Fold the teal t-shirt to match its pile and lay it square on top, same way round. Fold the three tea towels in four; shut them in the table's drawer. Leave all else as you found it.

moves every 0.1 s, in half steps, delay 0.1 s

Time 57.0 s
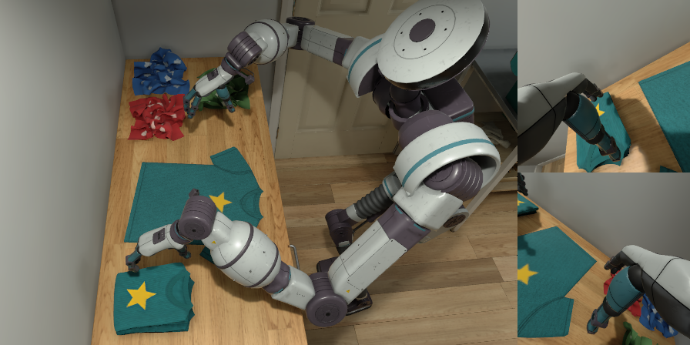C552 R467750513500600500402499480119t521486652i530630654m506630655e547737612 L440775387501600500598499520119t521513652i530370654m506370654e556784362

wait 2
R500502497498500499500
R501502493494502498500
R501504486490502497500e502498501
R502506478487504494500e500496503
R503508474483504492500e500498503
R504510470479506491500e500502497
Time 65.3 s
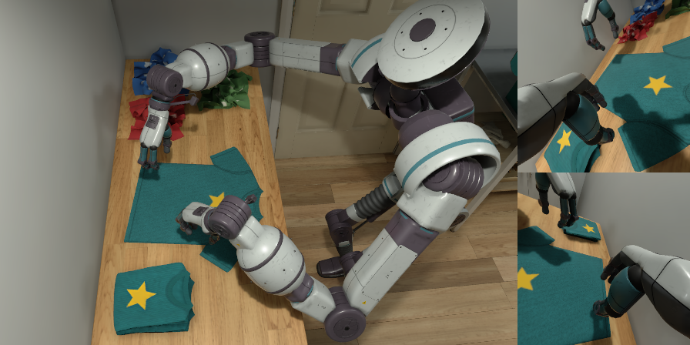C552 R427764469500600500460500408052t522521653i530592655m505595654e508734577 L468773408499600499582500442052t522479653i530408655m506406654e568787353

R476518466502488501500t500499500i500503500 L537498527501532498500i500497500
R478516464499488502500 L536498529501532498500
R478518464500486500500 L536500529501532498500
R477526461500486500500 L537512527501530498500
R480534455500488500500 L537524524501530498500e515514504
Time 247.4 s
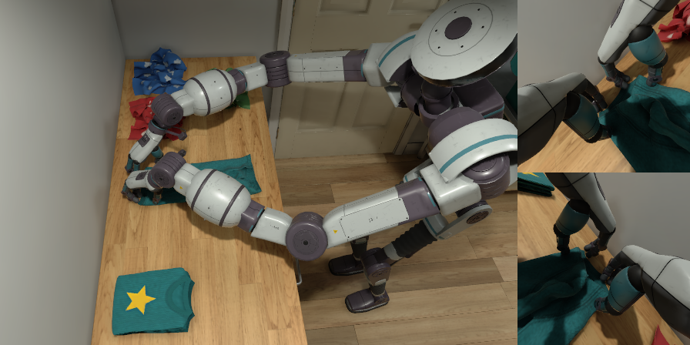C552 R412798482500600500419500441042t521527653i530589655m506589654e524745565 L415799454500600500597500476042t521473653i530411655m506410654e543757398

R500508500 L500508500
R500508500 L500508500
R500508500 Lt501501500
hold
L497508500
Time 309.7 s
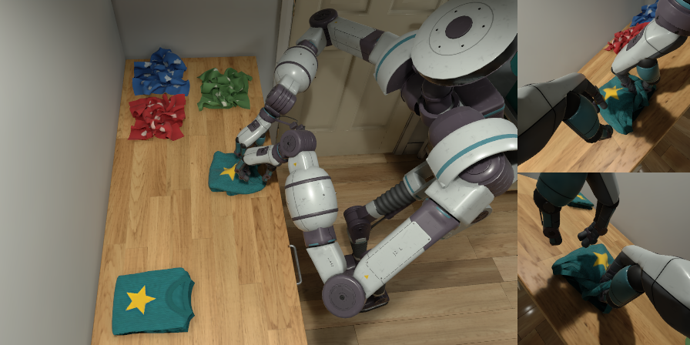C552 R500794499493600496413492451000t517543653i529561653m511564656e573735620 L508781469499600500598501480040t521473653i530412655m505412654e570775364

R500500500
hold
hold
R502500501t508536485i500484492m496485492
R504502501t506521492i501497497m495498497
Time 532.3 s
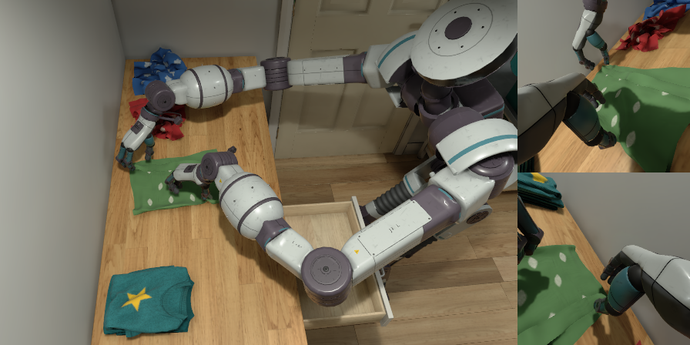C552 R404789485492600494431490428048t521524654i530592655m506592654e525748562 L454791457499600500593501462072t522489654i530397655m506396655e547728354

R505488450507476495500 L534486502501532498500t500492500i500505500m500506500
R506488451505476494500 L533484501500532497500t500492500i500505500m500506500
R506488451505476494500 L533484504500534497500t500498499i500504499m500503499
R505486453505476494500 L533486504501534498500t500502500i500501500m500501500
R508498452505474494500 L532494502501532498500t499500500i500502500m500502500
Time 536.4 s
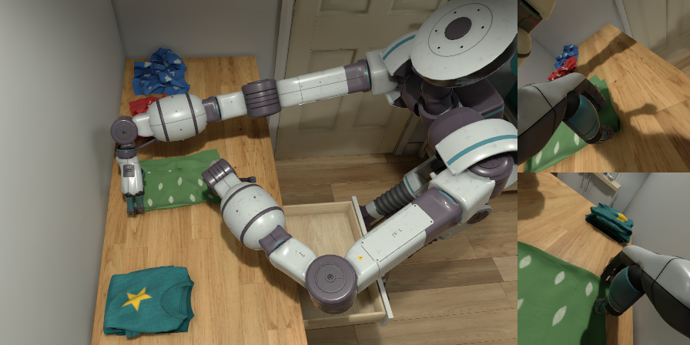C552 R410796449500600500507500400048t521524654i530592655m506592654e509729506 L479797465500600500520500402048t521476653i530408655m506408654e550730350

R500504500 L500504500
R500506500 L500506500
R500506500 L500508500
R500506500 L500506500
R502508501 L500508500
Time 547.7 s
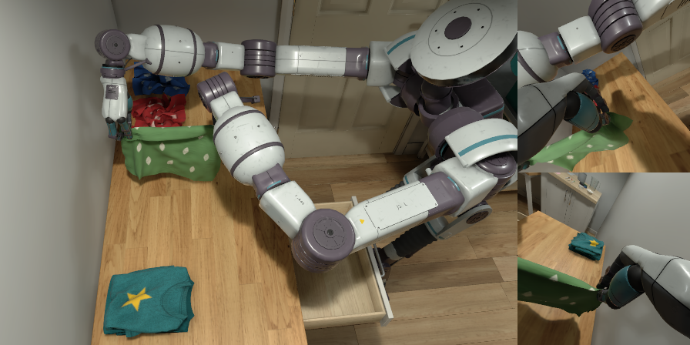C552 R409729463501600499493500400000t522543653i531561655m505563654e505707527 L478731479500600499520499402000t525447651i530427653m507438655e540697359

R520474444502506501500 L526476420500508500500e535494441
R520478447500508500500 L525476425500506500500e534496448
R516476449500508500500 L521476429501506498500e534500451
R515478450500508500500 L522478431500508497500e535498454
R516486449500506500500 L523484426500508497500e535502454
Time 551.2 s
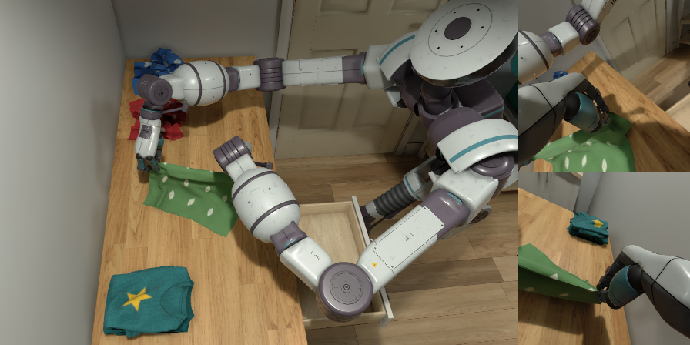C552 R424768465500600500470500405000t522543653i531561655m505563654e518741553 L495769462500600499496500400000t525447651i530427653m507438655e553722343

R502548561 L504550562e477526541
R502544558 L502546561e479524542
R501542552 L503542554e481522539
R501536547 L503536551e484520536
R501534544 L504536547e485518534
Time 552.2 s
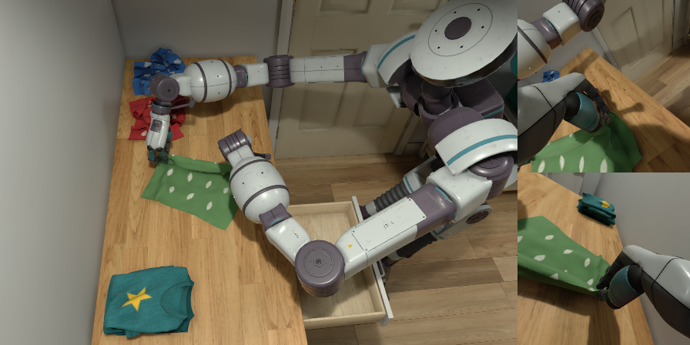C552 R425789491500600500470500405000t522543653i531561655m505563654e528749567 L496790487500600500497500400000t525447651i530427653m507438655e544732362

R501528540 L502528542
R501522534 L503522538e489508530
R499516530 L501518534e490504525
R501516527 L502518530
R502512517 L502512520
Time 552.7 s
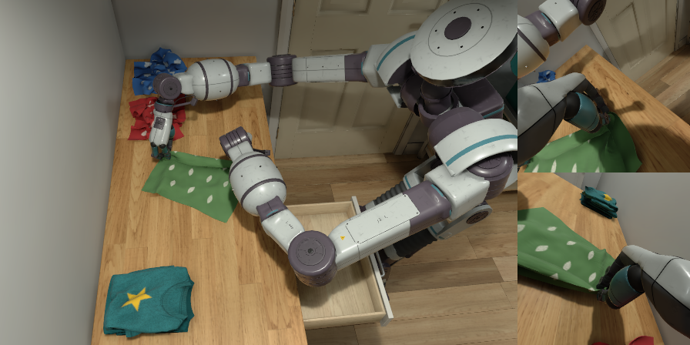C552 R425795499500600500470500405000t522543653i531561655m505563654e531751572 L497796496500600500496500400000t525447651i530427653m507438655e541736370

hold
hold
hold
hold
R499502502t504532487i498480491m502492495 Lt501476489i499513495m499509494
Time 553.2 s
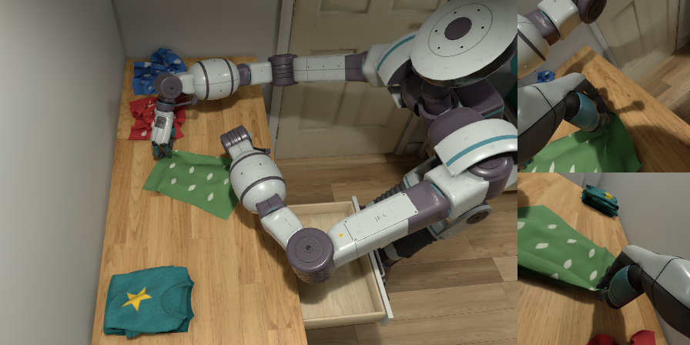C552 R425796502500600500470500405000t522543653i531561655m505563654e532752572 L497798500500600500497500400000t525447651i530427653m507439655e541736372

Rt502515494i499500499m501504498 Lt499494497i499503499m499496498
Rt500495499i500517501m501514500 Lt497515501i500491501m499480500
Rt500486500i500523500m500518500 Lt497523502i500487502m500475501
Rt499482502i500522500m500519501 Lt497526502i500487502m500477501
Rt500489501i500513499 Lt499513501i500494501m501487500
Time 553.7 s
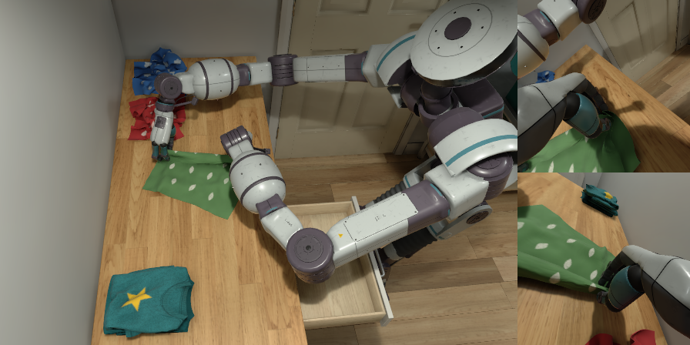C552 R425797502500600500470500405022t522536652i530579655m506578654e532752572 L497798500500600500497500400025t522463653i530417654m505418654e541737372

Ri500504499m500505500 Lm500497500
Rm500501500 Lt501499500m500502500
Ri500499500
hold
Rt500501500
hold
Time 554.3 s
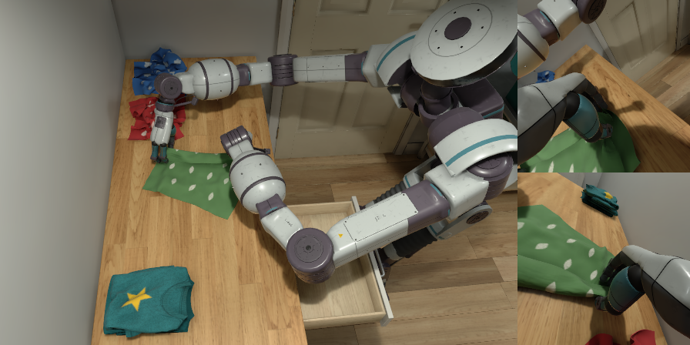C552 R425797502500600500470500405036t522530653i530586654m506587654e531752572 L497798500500600500497500400036t522470653i530414655m506413654e541737372

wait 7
L501500498
hold
hold
hold
hold
R498480496 L498480499
R499460492 L498458496
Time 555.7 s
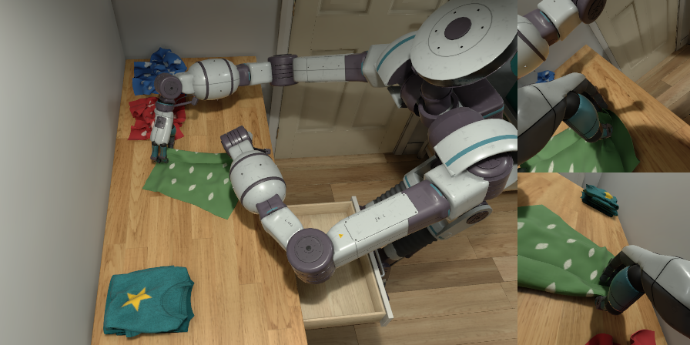C552 R425797502500600500470500405036t522530653i530586654m506587654e532752572 L497798499500600500497500400036t522470653i530414655m506413654e541737371

R499446489e487474503 L498444493
R497452485 L498452486500502500500
R485468470500504500500 L487470456500506500500
R477490456498508499500 L476490422500510500500e518492453
R471502443500510500500 L469502398501512498500e525496443
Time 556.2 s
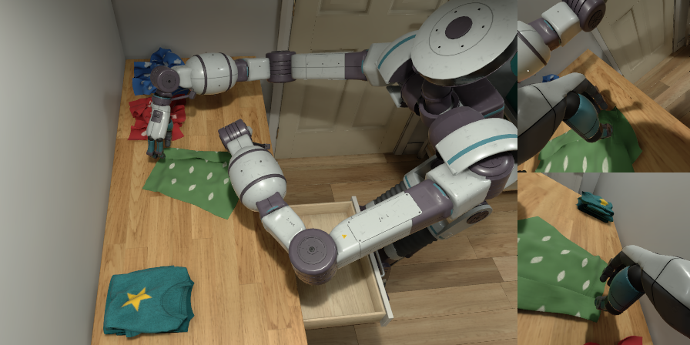C552 R424786499500600500469500405036t522530653i530586654m506587654e529747571 L496787496499600500495500400036t522470653i530414655m506413654e541732368

R471502441500510500500 L469504395501512498500
R472502442500510500500 L472502398498512499500
R473502445500512500500 L472502401498514499500
R471502446502512501500 L472500401498514499500e523494459
R471502443502510501500 L471502399500512500500e521490461
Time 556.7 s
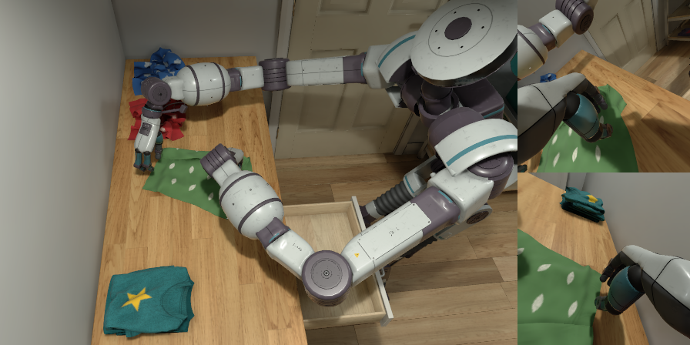C552 R417787484501600500461500408036t522530653i530586654m506587654e523747559 L488788470500600500484500401036t522470653i530414655m506413654e548732355

R471502443500510503500 L469500398500512500500e520490465
R474502446499510502500 L473502406498512499500e517494473
R484502466 L482502439
hold
R499498502 L499498502
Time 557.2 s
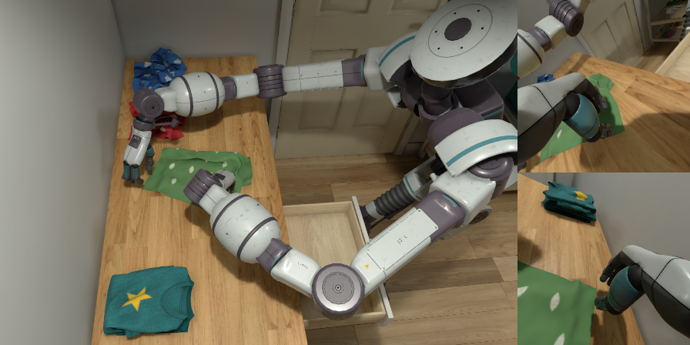C552 R410787471501600500453500412036t522530653i530586654m506587654e518745548 L482788446500600501474501403036t522470653i530414655m506413654e553731346

L502498504
hold
hold
R500502497 L500502497
R498502499
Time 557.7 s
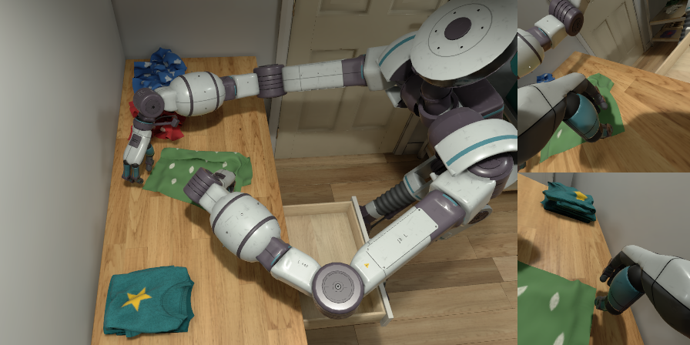C552 R410787471500600500453500412036t522530653i530586654m506587654e518745548 L482788446500600500474500403036t522470653i530414655m506413654e553730346

hold
hold
hold
R512520502502494501500 L502520504500506500500
R522540505502486501500 L504540508500512500500
R528554507500482500500 L506554512500514500500
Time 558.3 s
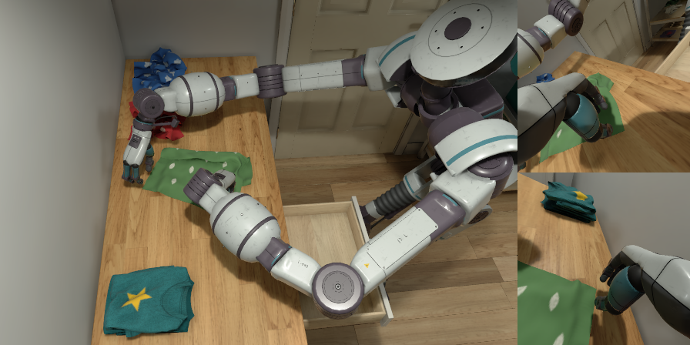C552 R410787471500600500454500411036t522530653i530586654m506587654e518746548 L482788446500600500474500403036t522470653i530414655m506413654e553731347

R523546506500482500500 L504548511499512502500
R517530504500488500500 L505532507
L503512503
hold
hold
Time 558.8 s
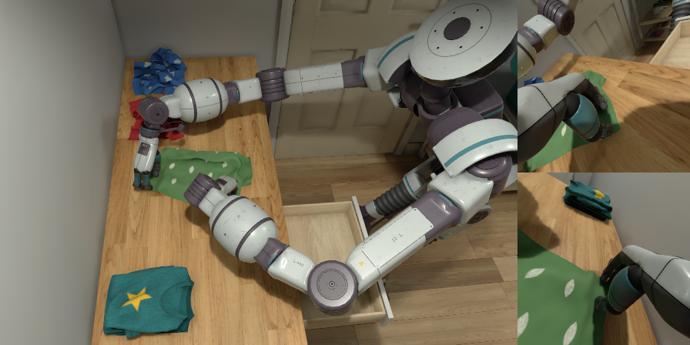C552 R416798473499600500465500406036t522530653i530586654m506587654e521751549 L483799448500600500465500406036t522470653i530414655m506413654e552736350

hold
hold
L499500502
R499500502
L499498502
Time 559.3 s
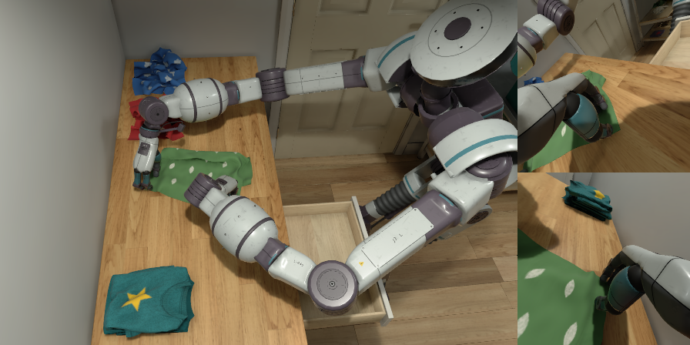C552 R416797472500600500465500406036t522530653i530586654m506587654e521751549 L483799449500600500465500406036t522470653i530414655m506413654e552736350

hold
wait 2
R500502500 L500502500
R500504500 L500504500
R500508500 L500506500
R500508500 L500508500
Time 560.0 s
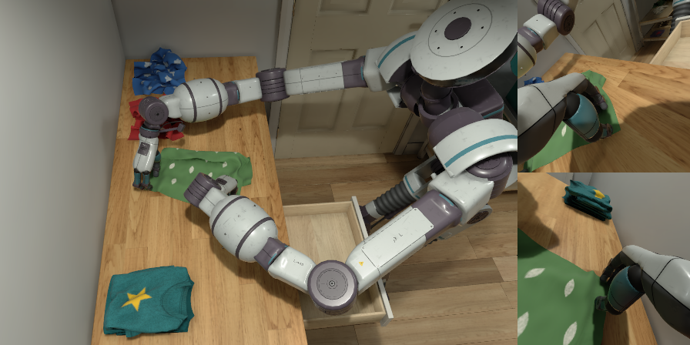C552 R416798473500600500465500406036t522530653i530586654m506587654e521751549 L483799449500600500465500406036t522470653i530414655m506413654e552736351

R500508500 L500508500
L500508500
R500508500t500505500i500497500m500499500 L500506500
Rt501509498i500495499m500497499 L500508500
Rt501512498i500493499m500496499
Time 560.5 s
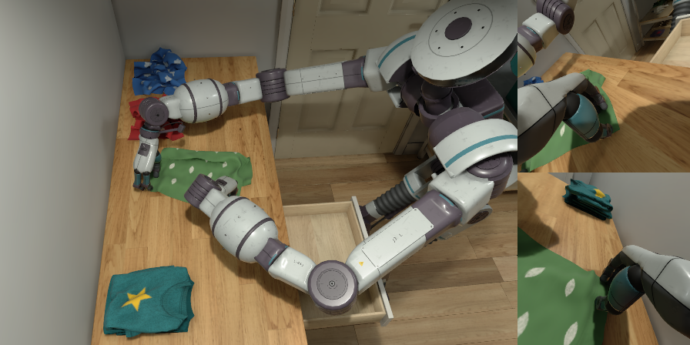C552 R416799473500600500465500406035t521530653i530586654m506586654e521751549 L483800449500600500465500406036t522470653i530414655m506413654e552737351

Rt501507498i500496499
Rt500501500i500499500m500499500
Rt500498501
Rt499496502i500502501m500500501
hold
Li501499500
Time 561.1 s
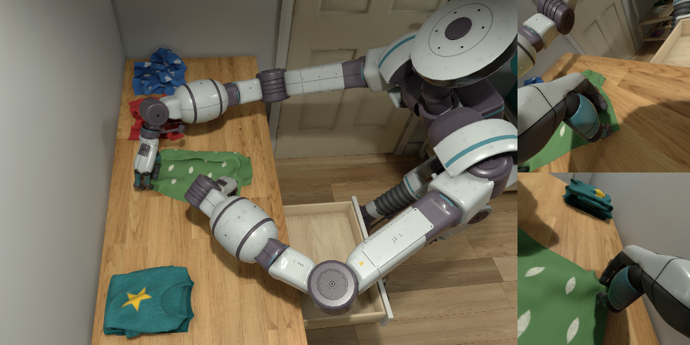C552 R416799472500600500465500406024t522538652i530580654m506583654e521751549 L483800449500600500465500406036t522470653i530414654m506413654e552737351

Rm500499500
Rt500505499i500496500m500497500 Lt500498500i500502500m500503500
Rt502517495i500489497m500493498 Lt500496500i500504500m500505500
Rt503529490i500482494m500490497
R499506502t503528489i500482493m500490496 Lt500496500i500504500m500505500
R499504502t502519492m500492498 Lt500497500i500504500m500505500
R500506500t503518493i499486496 Lt500497500i500504500
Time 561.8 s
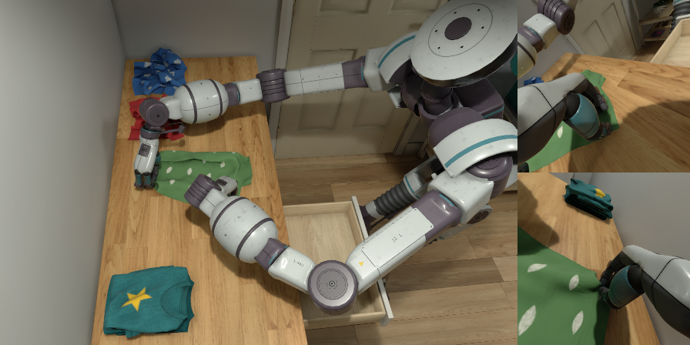C552 R416799473500600500465500406000t521553648i530571651m506573651e521751549 L483800449500600500465500406028t522467653i530417654m506419654e552737351

Rt503517493m500496500 Lt500497500i500504500m500505500
Rt503518492i499484495m501496499 Lt500496500i500504500m500505500
R499508502t503520492i499483494m501495499 Lt500496500i500504500m500505500
Rt503521491i499482493m500495498 L498508499t500496500i500504500m500505500
Rt503522491m500494498 Lt500496500i500504500m500505500
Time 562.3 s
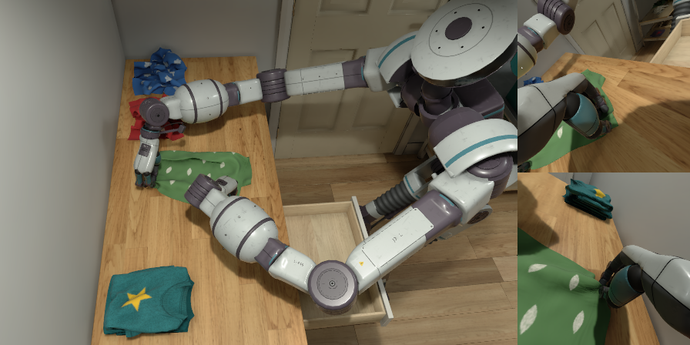C552 R416799473499600500465500406000t522553649i530570653m506569651e521751549 L483800449500600500465500406017t522462653i530423654m506426654e552737351

Ri499481493 Lt500496500i500505500m500505500
Rm501494498 Lt500496500i500505500m500505500
Rt504523489i500480492m500493497 Lt500496500i500505500m500505500
R497510500t504524489i500480492 Lt500496500i500505500m500505500
Lt500495500i500505500m500505500
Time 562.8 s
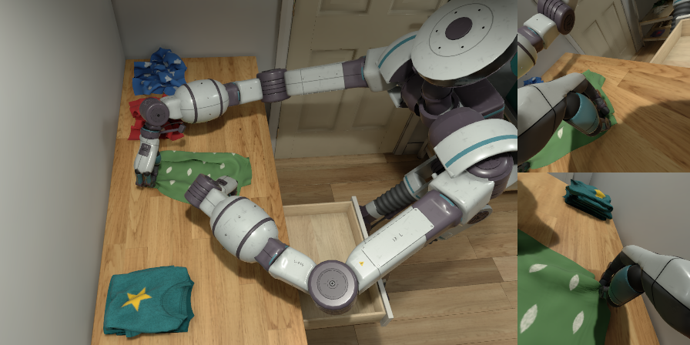C552 R416799473499600500465500406000t522553650i530570653m506568652e521751549 L483800449500600500465500406005t522457653i530429655m506434655e552737351

R500508500 Lt500495500i500505500m500504500
Ri499480492m501494498 Lt500495500i500506500
Lt500498499i500504499m500502499
Rt503525489 L500508497t501485495i499510496m501506497
Ri498479491 Lt503472489i499518492m501511494
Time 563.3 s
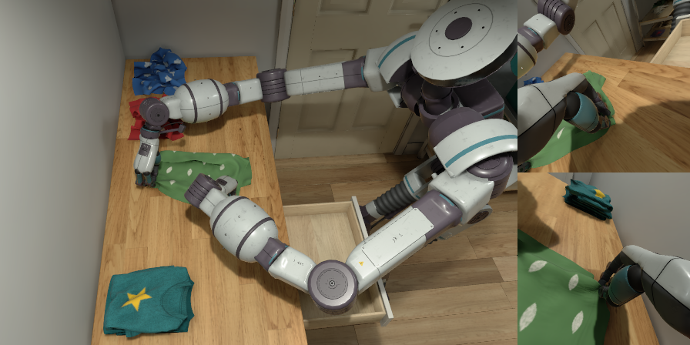C552 R416799473499600500465500406000t523553650i531570654m506566652e521751549 L483800449500600500465500406000t521455654i530434656m506437656e552737351

Rm500494497 Lt505462483i499524488m501514492
Rt503526488
Rm501493497
L498508499i499524489m504512494
hold
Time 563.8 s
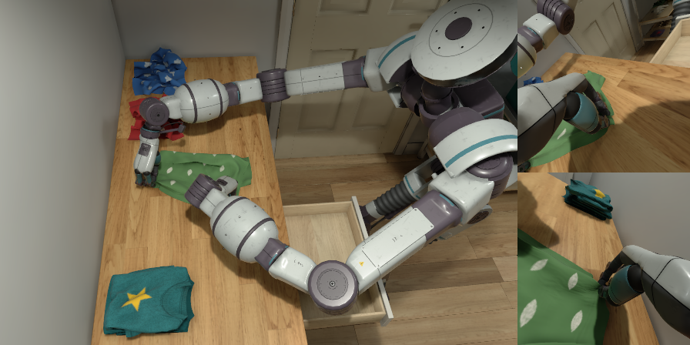C552 R416799473499600500465500406000t523553651i532570654m506565652e521751549 L483800449500600500465500406000t520453653i529435655m503439654e552737351

hold
Lm501513493
hold
R498508499
hold
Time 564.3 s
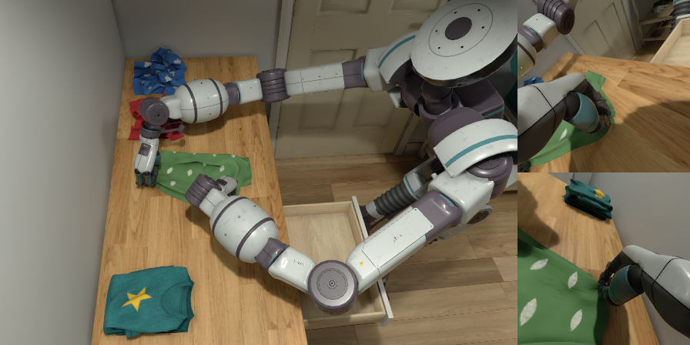C552 R416799473499600500465500406000t523553651i532570654m506565652e521751549 L483800449500600500465500406000t522454653i531436655m510438655e552737351

hold
R500508500
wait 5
R500488503 L502486501501500498500
R502468504500498500500 L503466505
R501450506497498500500 L504448508504498498500
R505446507i497478491 L507446508504496498500
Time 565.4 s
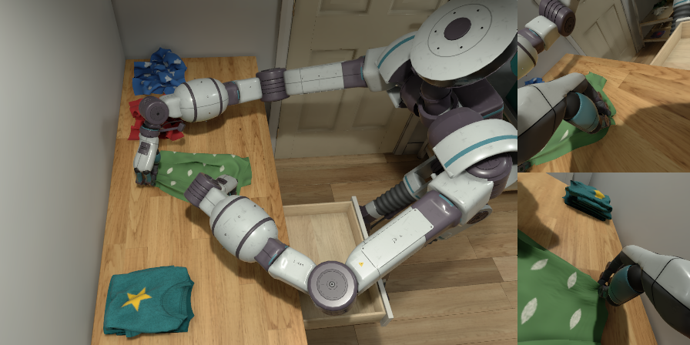C552 R416796473500600500465500406000t523553651i532570654m506565652e521750550 L483797449500600501465501406000t522454653i531436655m511438655e552736351

R504446508497500500500 L507448508e499478492
R503446505497500500500 L505448507503498500500e496474492
R501448506497500500500t503527488 L504448508504498498500e498476493
R503454505497500500500 L505454507
R502468501i500477490 L503468505501498498500
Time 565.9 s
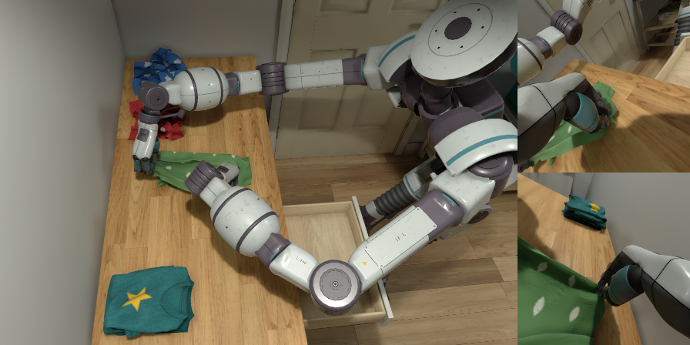C552 R417783475499600498466497406000t522553651i529570654m506565652e520746553 L485784452501600504468504405000t522454654i531436655m511438655e552731349

R502490501t504527487m500493496 L502488501
Rm500492496
R499502502t502527487i491481491
Ri489483492
Ri491481492
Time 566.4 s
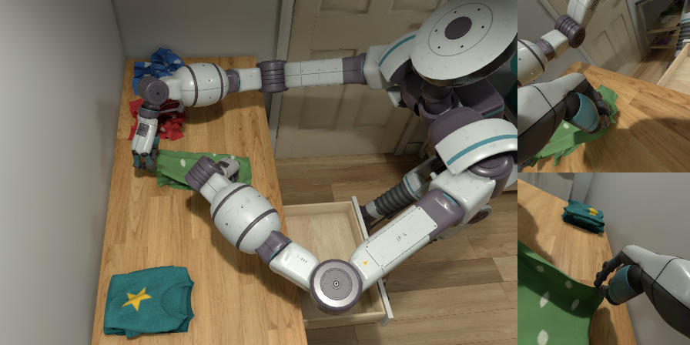C552 R417778475499600497466496406000t523555651i540566654m506565652e520745554 L485779452502600504469504405000t522454654i531436655m511438655e551730348

Ri497478491
Ri499477490
R500500500m501492496
Rt503527487i489482491
Ri489483492
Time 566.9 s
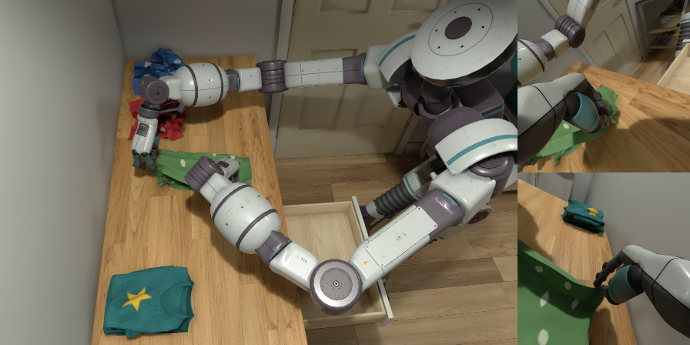C552 R417778475499600497466496406000t523555651i540565654m505565653e520745554 L485780452502600504469504405000t522454654i531436655m511438655e551730348

Ri492481491
Ri498478490
hold
hold
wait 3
R504466498494498501500 L506464505506496499500
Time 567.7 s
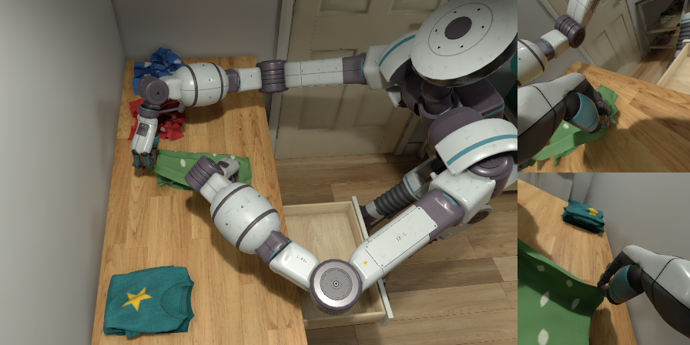C552 R417778475499600497466496406000t520556651i530568655m505564652e520745554 L485780452502600504469504405000t522454654i531436655m511438655e551730348

R508430493490496502500 L511430509510492498500
R509404492488494506500 L515406510513490497500e508472478
R510408490488494506500 L518410512513490497500e506472479
R506410492487494503500 L516410513513490497500e506474479
R506412492487494503500e491474505 L514412511513490497500e505478484
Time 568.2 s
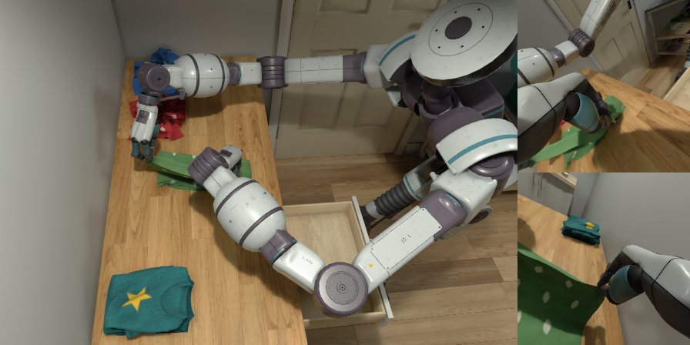C552 R418762473496599489469489406000t520556651i530568655m505564652e520742557 L488763455502599512475512404000t522454654i531436655m511438655e553725344

R506412489487494503500e491472505 L514412511513492497500e507478485
R508408491486494504500 L514410511513490497500e506476487
R509412492487494503500 L517412511514490496500e506478487
R508412491487494503500 L517412508513490497500e507478485
R508420478489494501500 L515420494510492498500e511478480
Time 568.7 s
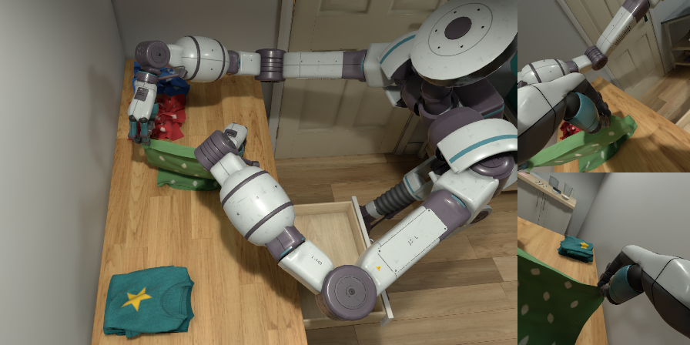C552 R420742471494598479474478406000t520556651i530568655m505564652e517735557 L491743458503598521483521404000t523454654i531436655m511438655e554719340

R509430463492494501500 L513428480508492499500i497523489e516480477
R511434455493496502500 L515436471508494499500e520480472
R512434453493496502500 L514436470508494499500e520478472
R514434457492496501500 L515436471507494498500
R514432457492496501500 L514432473507492498500
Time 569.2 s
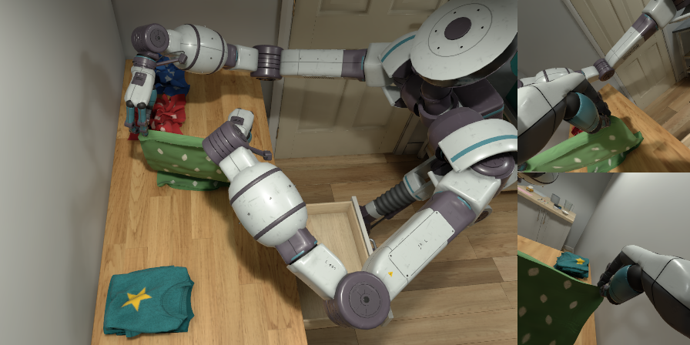C552 R423721462493595471479470407000t520556651i530568655m505564652e514729553 L495722454502595530490530405000t523454654i531436655m511439655e558713334

R511434458493496502500 L515434471508492499500
R511434455493496502500 L515434471508494499500
R512434453492496501500 L515434471507494501500e520476478
R512434456492496501500 L515434471506494499500e522472476
R511434458493496502500 L515434471507492498500e524474476
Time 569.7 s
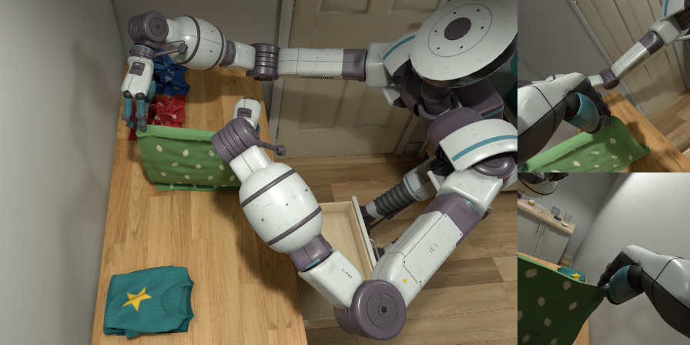C552 R426703450494593464483464408000t520555651i530568655m505564652e510723545 L499705447501593536496536407000t523454654i531436655m511439655e564709328

R511434458493496502500 L514434473507494498500e522480479
R512432456493496502500 L515432471508494499500e521480481
R511440458493496502500 L516440474508494499500e519484482
R506462474 L509462482
R503484490 L502484494
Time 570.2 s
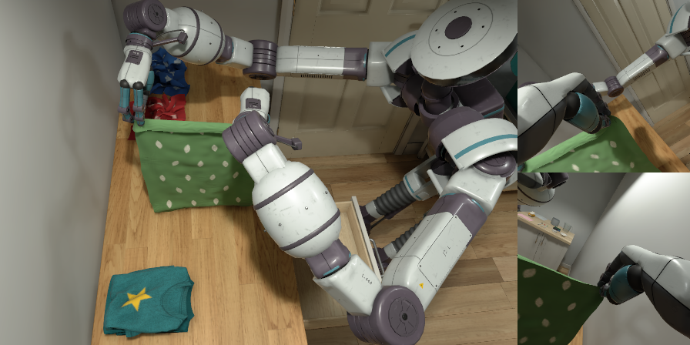C552 R429687439494591459487458410000t520555651i530568655m505564652e507715536 L502688440499591542502542409000t523454654i531436655m511439655e569703323

hold
R496502505
hold
hold
R501498496 L504498498
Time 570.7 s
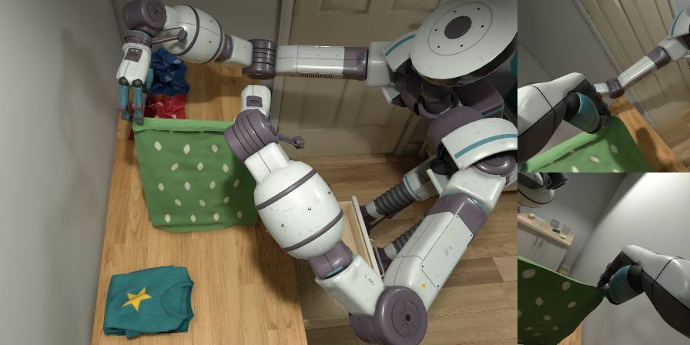C552 R430685438494591458487458410000t520555651i530568655m505564652e507714536 L502686440499591543502543410000t523454654i531436655m511439655e569702323

L504498498
hold
hold
hold
hold
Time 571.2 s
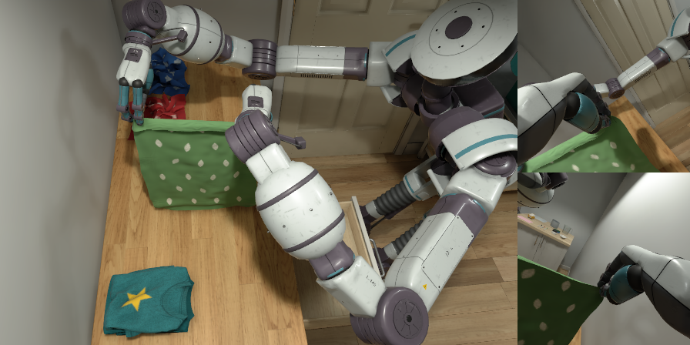C552 R430685438494591458487458410000t520555651i530568655m505564652e507713535 L503686439499590543502543410000t523454654i531436655m511439655e570702323

hold
hold
hold
hold
hold
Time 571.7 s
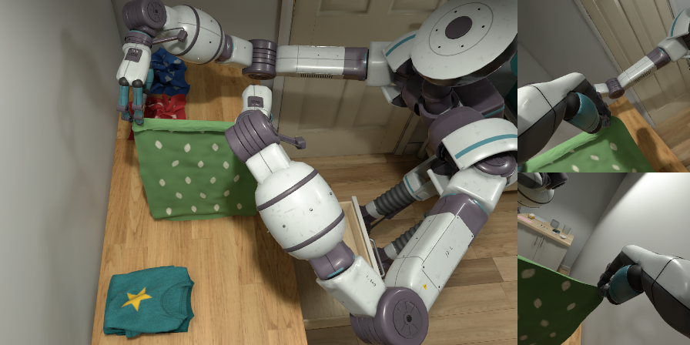C552 R430685438494591458487458410000t520555651i530568655m505564652e507713535 L503686439499590543502543410000t523454654i531436655m511439655e570702323

hold
hold
hold
hold
hold
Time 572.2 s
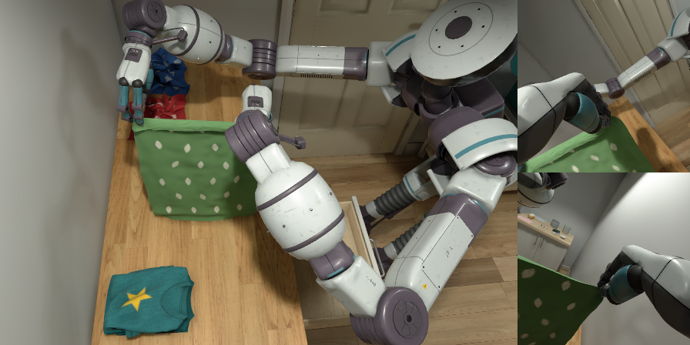C552 R430685438494591458487458410000t520555651i530568655m505564652e507713535 L503686439499590543502543410000t523454654i531436655m511439655e570702323

hold
hold
hold
hold
hold
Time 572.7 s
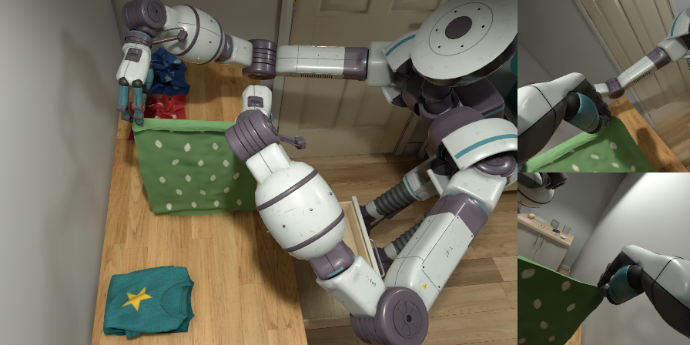C552 R430685438494591458487458410000t520555651i530568655m505564652e507713535 L503686439499590543502543410000t523454654i531436655m511439655e570702323

hold
hold
hold
hold
hold
